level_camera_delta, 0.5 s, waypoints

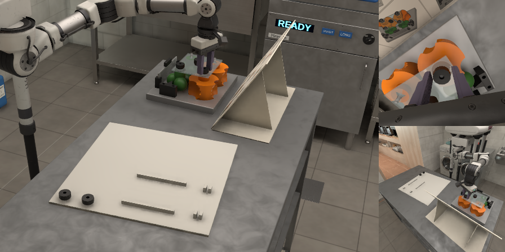R 90 756 1637, 0 100 1, -67 1 -74, 37. Base. Camera 1760, 3 52 86, 100 -5 0

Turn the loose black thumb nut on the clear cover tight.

R499500501500500500484 B500500500
